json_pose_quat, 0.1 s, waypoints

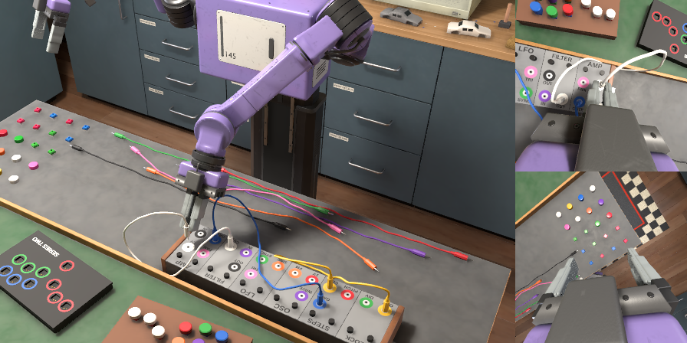R 354 -480 256, 39 -19 -90, -43 -90 0, 94. L 637 135 103, 55 -3 -83, -1 -100 3, 10. Base. Camera 1394 691 972, -70 -37 -62, -46 89 0
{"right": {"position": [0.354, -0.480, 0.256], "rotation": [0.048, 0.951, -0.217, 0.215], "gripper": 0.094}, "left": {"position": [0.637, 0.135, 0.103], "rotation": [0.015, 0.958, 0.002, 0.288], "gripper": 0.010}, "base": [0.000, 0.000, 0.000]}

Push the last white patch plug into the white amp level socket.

{"right": {"position": [0.353, -0.480, 0.256], "rotation": [0.043, 0.951, -0.213, 0.218]}, "left": {"position": [0.636, 0.134, 0.088], "rotation": [0.007, 0.954, -0.016, 0.301], "gripper": 0.000}}
